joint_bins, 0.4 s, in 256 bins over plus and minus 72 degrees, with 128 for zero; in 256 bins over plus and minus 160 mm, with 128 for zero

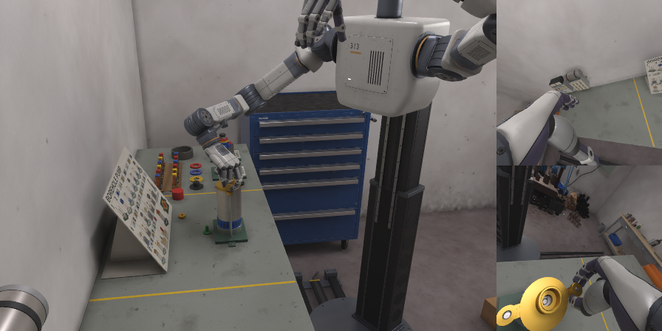R joints 34 40 -39 85 87 -86 -82, 488 -217 1009, 0 1 -100, -28 96 0, 23, tips 16 28 125, 24 66 125, 7 66 125, -10 40 66, -22 39 59. L joints 117 45 -76 101 85 -98 55, 531 191 1496, 0 0 -100, -100 0 0, 96, tips 15 12 123, 21 -106 124, 4 -106 125, -13 -107 122, -28 -104 102. Torso joints 914. Base. Camera 1175 795 1589, -56 -74 -39, -80 61 -1

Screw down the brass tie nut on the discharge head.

121 131 133 135 126 139 143 16 129 135 125 128 125 127 128 127 127 128 128 125 129 128 126 128 128 128 128 128 128 128 255 128 128 128 128 128 128 128 128 128 128 128 128 128 128 128 128 128 128 128
